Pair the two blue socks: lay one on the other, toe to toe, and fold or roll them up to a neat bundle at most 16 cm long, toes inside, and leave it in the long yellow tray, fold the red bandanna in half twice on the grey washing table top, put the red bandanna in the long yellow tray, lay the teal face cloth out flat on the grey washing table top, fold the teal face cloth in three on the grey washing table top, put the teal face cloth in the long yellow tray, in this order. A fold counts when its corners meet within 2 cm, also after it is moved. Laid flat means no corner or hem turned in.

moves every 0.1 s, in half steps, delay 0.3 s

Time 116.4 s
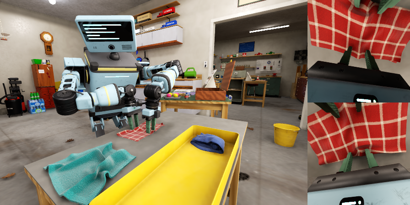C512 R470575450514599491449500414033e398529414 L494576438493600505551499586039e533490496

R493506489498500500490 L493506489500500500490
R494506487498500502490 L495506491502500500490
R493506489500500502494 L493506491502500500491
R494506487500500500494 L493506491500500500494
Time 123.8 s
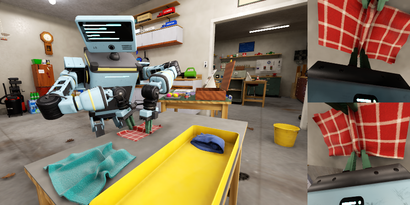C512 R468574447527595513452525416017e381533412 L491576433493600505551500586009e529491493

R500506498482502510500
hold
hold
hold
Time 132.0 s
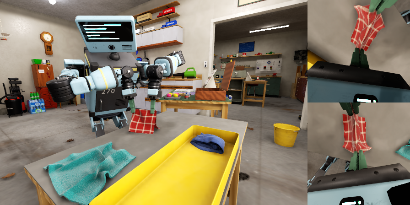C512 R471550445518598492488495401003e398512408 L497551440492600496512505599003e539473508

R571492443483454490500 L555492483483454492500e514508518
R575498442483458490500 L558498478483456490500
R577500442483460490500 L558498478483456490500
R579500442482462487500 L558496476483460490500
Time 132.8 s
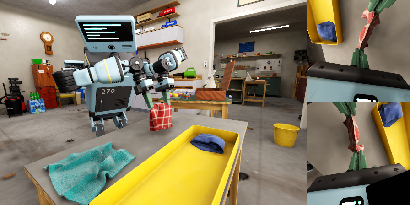C512 R498539422535593487560467427003e405504410 L519540438517594470436533570003e544466520

R571504453490490486500 L562502462491486489500
R553504465491492491500 L546502472493490491500
R533502478495496493500 L529500484495494493500
R516500490 L513500492
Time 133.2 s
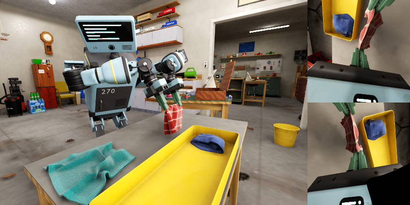C512 R515539410545588486568456441003e414503415 L534540431530589466428544554003e545470518

R506500497 L505500497
L502500498
hold
R500500500500498500500
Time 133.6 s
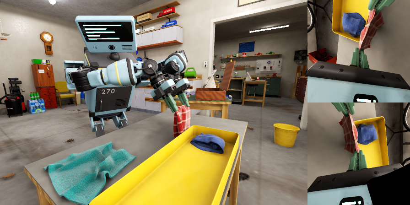C512 R523539405550585484568450446003e420503419 L541541427536586465428550549003e544472516

hold
hold
hold
hold
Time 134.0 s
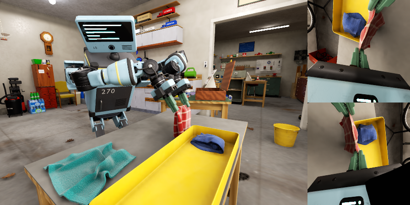C512 R524539405550585485568450446003e420503419 L541541426536586465428550549003e544472516

hold
hold
L500500502
hold
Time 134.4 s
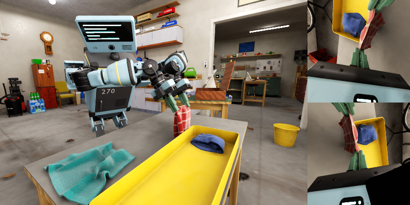C512 R524539405550585485568450446003e420503419 L541541426536586465428550549003e544472516

hold
hold
hold
hold
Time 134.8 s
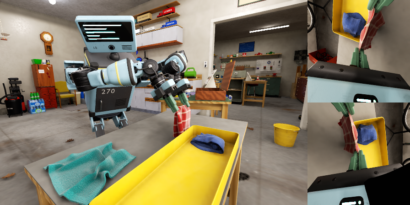C512 R524539405550585485568450446003e420503419 L541541427536586465428550549003e544472516

hold
hold
hold
hold
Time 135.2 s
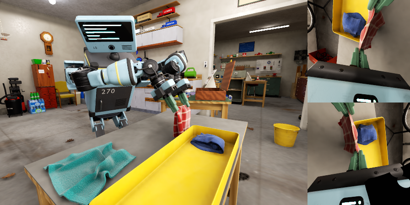C512 R524539405550585485568450446003e420503419 L541541427536586465428550549003e544472516

hold
hold
L500500500500498498500
L500500500505498497500
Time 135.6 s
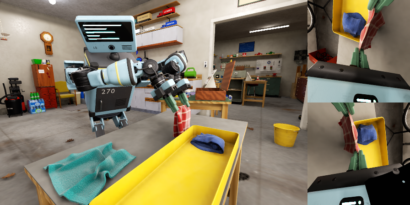C512 R524539405550585485568450446003e420503419 L541541427536586465428550549003e545472516

R498500498 L500500500509498493500
L500500502511496491500e481488477
R498500498 L502500502511494491500
R498500498 L502500502513496492500
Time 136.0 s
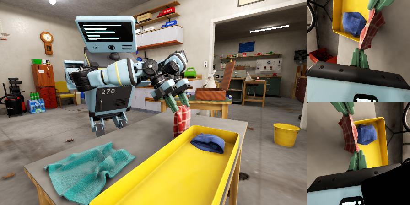C512 R524539405550585485568450446003e420503419 L541541427537586466428550549003e544472515

L502500500511496493500
L502500500507498495500
hold
hold
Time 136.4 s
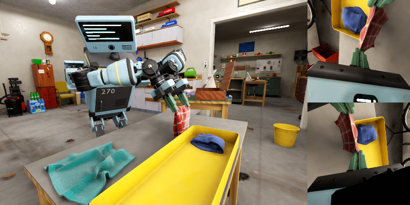C512 R523539404550585485568450446003e420503419 L541541427543587475430550551003e540470511

hold
hold
hold
hold
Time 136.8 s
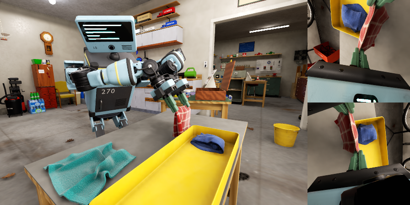C512 R523539404550585485568450446003e420503419 L542541427545586478431550552003e539470509

R498500500 L500500502
R496500501503500505500 L495500503
R491502505507500511500 L491500507
R484502510512498518500 L486500512
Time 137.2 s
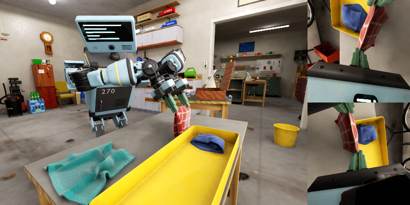C512 R523539404550585485568450446003e420503419 L542541427545586478431550552003e539470509

R478502515517498525500 L480500515
R475502517518498527500 L475500519
R475502519520496529500 L475500521
R473502518520496529500 L475500519
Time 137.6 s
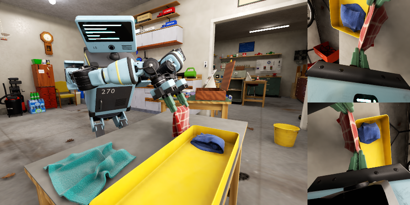C512 R522539405544589489572458444003e422502420 L540541428545586478431550552003e539469510

R475502517518498527500 L477502517e496488501
R482500512513498520500 L484502512
R489498509508498513500 L489500509
hold
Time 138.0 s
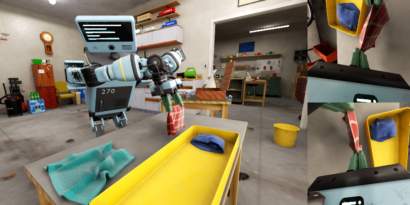C512 R516540409524597504579483442003e429498426 L534541432545586478431550552003e539468511

R498500500502500502500
L500500500
hold
hold
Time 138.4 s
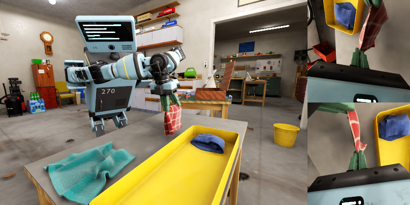C512 R513540411514598512581496442003e434495432 L531541434545586478431550552003e539466511

hold
hold
hold
R496504501496500497500 L495504503
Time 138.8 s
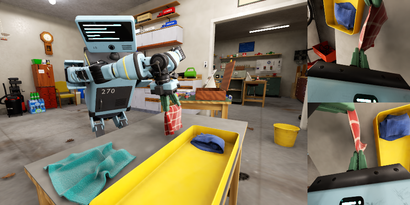C512 R513540411513598512581496442003e435495432 L531541434545586478431550552003e539466511

R489510507493500493500 L489510507
R481516509492502487500e434528436 L482516510
R474518513490502484500 L478518513
R467522520488502482500 L471520518
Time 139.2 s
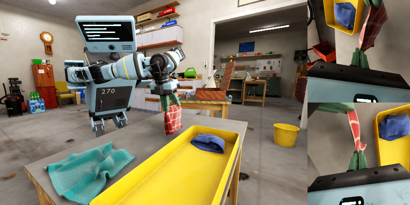C512 R513540412514598511581495442003e433496430 L531541434545586478431550552003e539467511

R462524523487502480500 L464524523
R458524524485502478500 L460526527
R454524528485502476500 L456526528
R449526529485502478500 L451528530e485504480
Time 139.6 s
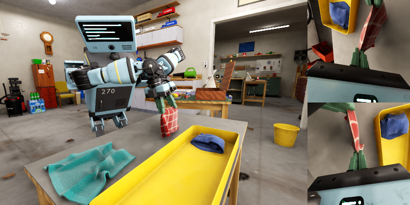C512 R508544414525597502579481442003e418503418 L526545437545586478431550552003e539467510

R447530531485502478500 L449530529500498498500e483500477
R447536533487502480500 L449536531
R447542531488500484500 L449544531499500496500
R447546531491500489500 L449548533495500493500
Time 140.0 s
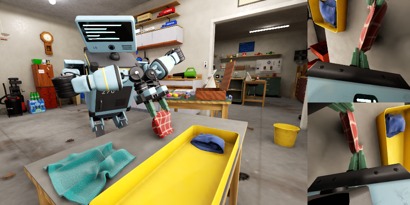C512 R498549420541591491573461444003e401510409 L516550443545586478431550552003e537469507

R445548533493500491500 L447548533495500491500
R445544531495500491500 L447546531495500491500
R447542531495502493500 L449542531495500493500e458530456
R449536529495502493500 L451536532495500493500e459524460
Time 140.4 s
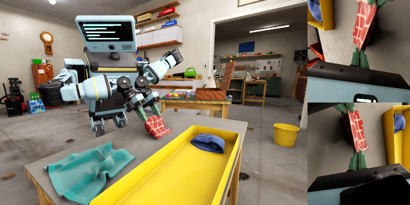C512 R488556426552584483567448447003e387518407 L506558449548585477432552551003e532472500

R449534529497500494500 L451534530497500494500
R454528526497500495500 L456528528499500496500
R460522523e469512506 L460522525498500498500
R469518518e479508505 L471518518
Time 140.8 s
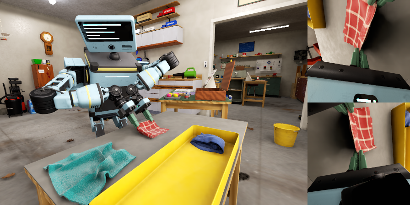C512 R475567434557579479562441449003e376526408 L494568456553580472436559549003e524479490

R480512511500500500500e486504502 L482512512500500498500
R489506507 L491506507
L495502503
R498502500 L498502502
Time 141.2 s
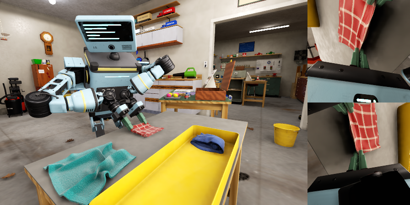C512 R467572438559577477561439450003e369530409 L485573461555579471437561548003e517485485

R498502500
hold
hold
hold
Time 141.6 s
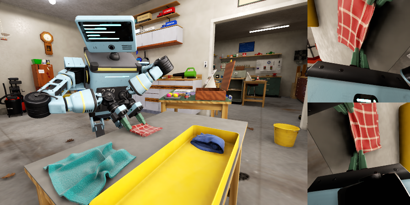C512 R465573439559577477561439450003e368530410 L483574462555578471438562548003e515486483

R498494500500500500516 L500496500500500502517
R498490500 L500490502
R500492500
L500498500
hold
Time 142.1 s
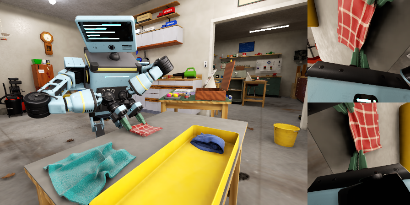C512 R465572439559577477561439450010e368530410 L483574462555578471437562548010e515485484

hold
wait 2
R493498505 L493498505
R486496510500500500504 L486496510502500500503
R475492517502500502500 L477494517
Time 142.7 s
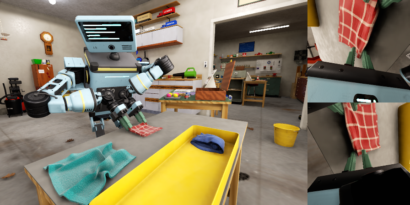C512 R465571439559577477561439450019e368530409 L483573462555579471437561548020e516485484

R471486520505498509505 L471488520505500507500
R474472513509494519500 L471476516512502516500
R480462497512486530500 L479466509521504523500
R492460471505470537500 L489464492527514524500
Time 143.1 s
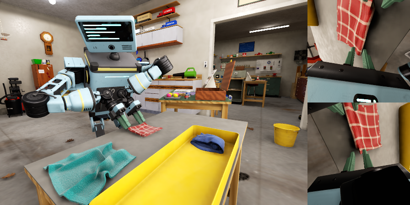C512 R461570442558578478562440449024e367530409 L480572465554579472437560549023e514485483

R502460442497456538503e512456486 L497470475527526522505e544472534
R509466420489442535500e514430484 L503480462526536514500
R510478411484434530500e516422484 L506490456523542507505
R514482403484430526500e518430488 L506496454522548505500
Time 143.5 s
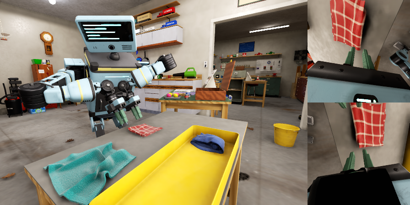C512 R458562439541590489581458459028e369519406 L476564465539590482433541562023e521481488

R511486405486428524500 L506496454522552505500
R512488403489426523500 L509496453519552507500
R511492405493426523503 L507498452517552508505
R513494405495428523500 L507500452517552506500e504506501
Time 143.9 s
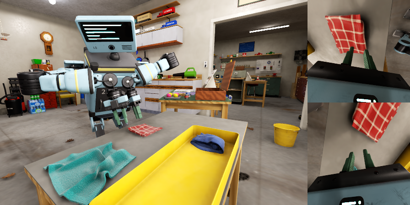C512 R461557419524597495597477508027e372505403 L477562456528595488455524586030e525478492

R513496409497430522500 L507500452515552506500e497506495
R508498426498442516500 L507502450513554508500
R505500448499460510500 L507504450513556510500
R504500470499478506500 L507502450513554510500
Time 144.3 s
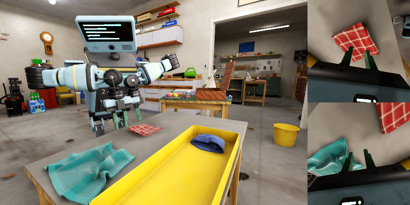C512 R463555399507600499581494558030e381500403 L479562445519598492491509599035e527480492

L507506452511554510500
L506506454509554511500
R498500500 L506506456507550511500e488520488
L505506464505540509500
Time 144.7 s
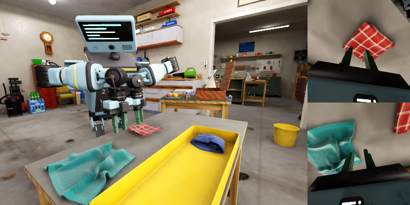C512 R465555389500600500564500577030e389499404 L480563435509600497530500595035e526485491

L503504476503526505500
L502502488502514502500
L501500496500506502500
L500500498
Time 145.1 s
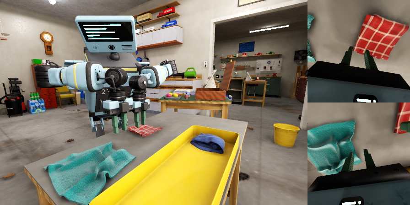C512 R464555389500600500564500577030e389499404 L482564426501600500560499580035e523490488

hold
hold
L498508500
L498518498500500500494
L498530498
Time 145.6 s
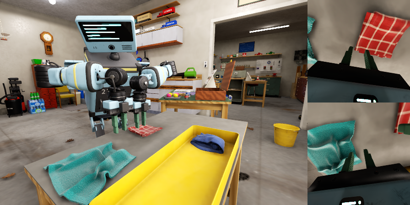C512 R464555389500600500564500577030e389499404 L482564425500600501563500578035e523491488

L496538497500500500494
L496536497
L498528498
L500520500
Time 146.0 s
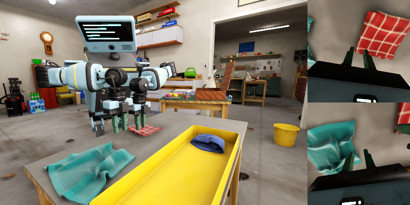C512 R464555389500600500564500577030e389499404 L482568425500600501563500578029e522493487

L500512500
hold
hold
hold
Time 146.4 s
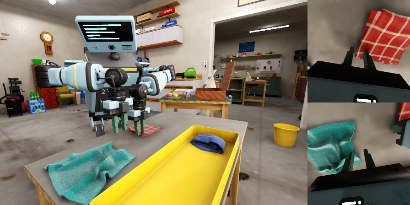C512 R464555389500600500564500577030e389499404 L481574425500600501563499578029e521497486

L500500500500500500493
hold
hold
hold
L500500500500500500493
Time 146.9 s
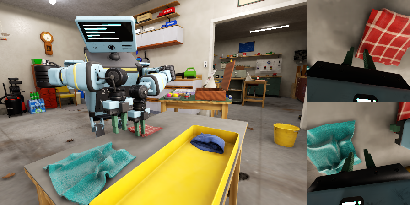C512 R464555389500600500564500577030e389499404 L481575424500600501563500578025e521498486

hold
hold
hold
L500500500500500500494
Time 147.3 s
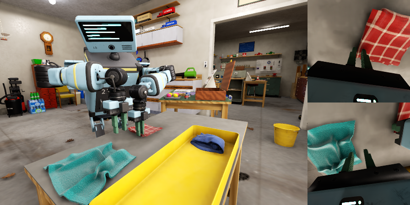C512 R464555389500600500564500577030e389499404 L481575424500600501563500578015e521498486

hold
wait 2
L500500500500500500495
hold
hold
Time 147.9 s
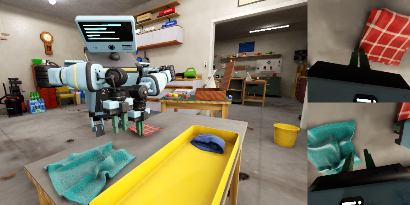C512 R464555389500600500564500577030e389499404 L481575424500600501563500578007e521498486

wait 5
L502494500
L506490501500498500500e504486503
L510488503500494500500
L514490504500492500500
